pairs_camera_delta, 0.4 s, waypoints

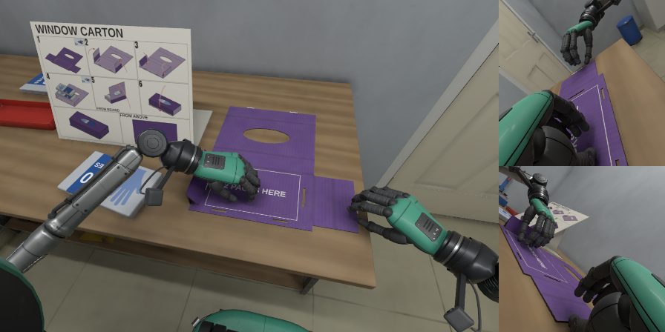R 231 104 486, -46 5 88, -51 -83 -23, 24, tips 14 28 124, 21 67 126, 4 67 125, -12 68 122, -27 70 109. L -20 70 524, 29 60 75, -96 16 24, 23, tips 16 -29 124, 20 -67 125, 4 -67 126, -12 -67 122, -28 -69 109. Base. Head 12 45. Camera 476, -2 -62 -78

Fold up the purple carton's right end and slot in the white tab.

R: position x=-5 y=-3 z=+2 rotation rx=-0.2 ry=-0.2 rz=+0.1 grip=+5 thumb thumb_x=+3 thumb_y=-6 thumb_z=+2 index index_x=+0 index_y=-1 index_z=+0 middle middle_x=+0 middle_y=-1 middle_z=+0 ring ring_x=+0 ring_y=+0 ring_z=+0 little little_x=+0 little_y=+0 little_z=+0 | L: position x=+2 y=+6 z=+8 rotation rx=-0.3 ry=+0.5 rz=-0.2 grip=+7 thumb thumb_x=-3 thumb_y=+7 thumb_z=+2 index index_x=+0 index_y=+0 index_z=+0 middle middle_x=+0 middle_y=+0 middle_z=+0 ring ring_x=+0 ring_y=+0 ring_z=+0 little little_x=-1 little_y=+0 little_z=+0 | base forward=+0 left=+0 turn_left=+0.0
